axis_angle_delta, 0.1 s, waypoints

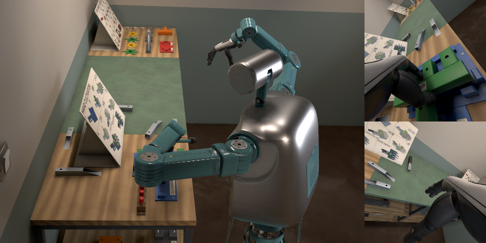R 417 -384 302, 0 0 -100, 100 0 0, 96, tips 15 -12 123, 21 106 124, 4 106 125. L 438 108 62, 4 4 -100, -74 67 0, 14, tips 16 -27 124, 15 -67 125, 7 -45 62. Base. Camera -274 1461 1137, 37 -78 -50, -89 -45 5

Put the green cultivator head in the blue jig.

right position: 0.0 0.0 0.0
left position: 0.0 -0.1 -1.1; rotation: -0.66 0.12 0.74 0.8; gripper: 0.0; thumb: 0.4 -3.7 -1.6; index: 0.7 3.6 -1.7; middle: 0.0 0.0 0.0
base: 0.0 0.0 0.0
